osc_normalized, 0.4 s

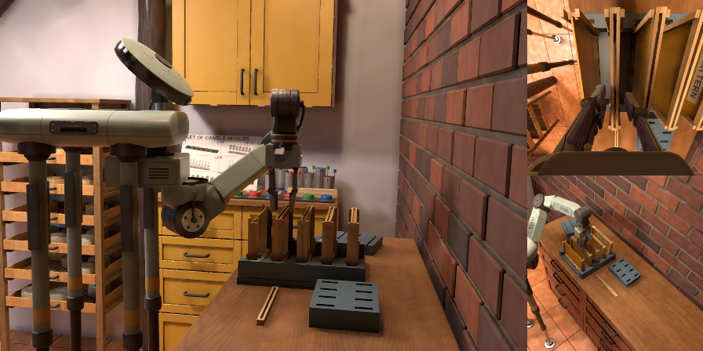R 495 -209 178, 0 0 -100, 98 -18 0, 30. Base. Camera 439 -1553 411, 1 99 -12, 100 0 2

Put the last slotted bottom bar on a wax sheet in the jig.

[0.002, 0.001, 0.093, 0.000, 0.000, 0.000, 0.50, 0.000, 0.000, 0.000]
